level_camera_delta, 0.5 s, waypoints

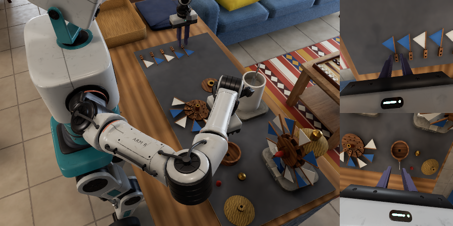R 156 790 490, 0 100 0, 38 0 -92, 38. L 61 904 1153, 0 100 0, -92 0 -38, 26. Base. Camera 1770, -1 79 61, 100 1 0

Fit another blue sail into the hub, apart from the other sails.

R500500500 L501519500500500500500
